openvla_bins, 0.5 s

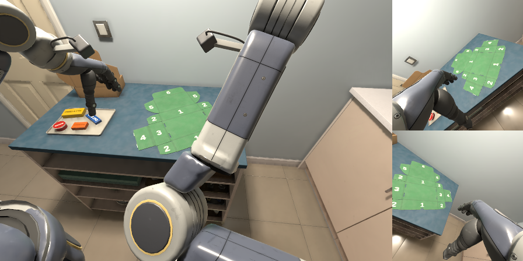R 119 -75 442, 0 71 70, 21 -69 69, 96, tips 15 -12 123, 21 106 124, 4 106 125, -13 107 122, -28 104 102. L -251 -88 466, 0 71 70, -21 69 -69, 96, tips 15 12 123, 21 -106 124, 4 -106 125, -12 -107 122, -28 -104 102. Base. Head 12 45. Camera 1465, 0 -71 -71

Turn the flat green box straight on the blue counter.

128 128 128 128 128 128 255 128 128 128 128 128 128 128 128 128 128 128 128 128 128 128 128 128 128 128 128 128 255 128 128 128 128 128 128 128 128 128 128 128 128 128 128 128 218 205 138 128 128
